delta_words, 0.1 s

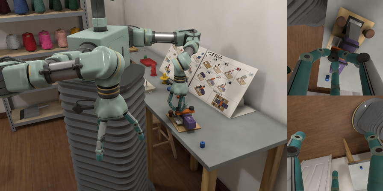R -103 442 612, 0 100 0, 37 0 93, 142, tips 0 -82 147, 71 41 147, -71 41 147. L 161 629 1134, -1 100 -1, 40 1 92, 20, tips 0 15 145, 18 -10 146, -16 -9 146. Base. Camera 732, -1 44 90, 100 3 0

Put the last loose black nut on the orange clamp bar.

R right 0 L down 7 close 15t501497499i472508484m523503489 B500500500
